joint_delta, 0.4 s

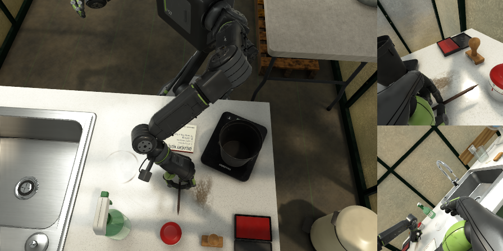R joints 47 38 -2 140 -103 73 -76, 360 -80 277, -1 99 -14, 100 1 -1, 96, tips 15 -12 123, 21 106 124, 4 106 125, -13 107 122, -28 104 102. L joints -55 141 26 74 -83 89 -20, 510 506 27, 24 23 -94, 71 -71 1, 0, tips 18 -35 106, 19 -51 108, 7 -44 66, -10 -41 60, -21 -41 54. Torso joints 341. Camera 642 687 891, -30 -34 -89, -75 66 0

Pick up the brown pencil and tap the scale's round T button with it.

R503500499499501501501500 L503500500501501502499500t500498499i500503498m500500501r500500500l501500499
